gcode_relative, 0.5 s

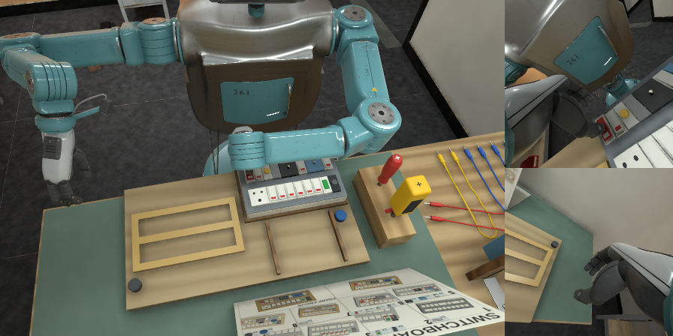R 456 -400 193, 0 0 -100, 97 -26 0, 44, tips 15 17 124, 21 76 126, 5 76 125. L 362 -47 100, 0 0 -100, 99 11 0, 49, tips 15 -14 124, 21 -79 125, 4 -79 125. Camera 842 -78 854, -51 5 -86, 9 100 0

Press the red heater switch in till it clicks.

T1 G91 G1 X0.0 Y0.0 Z0.0 A0.0 B0.0 C0.0 S44.2
T2 G91 G1 X0.1 Y0.0 Z-18.2 A0.0 B-0.2 C0.1 S49.6
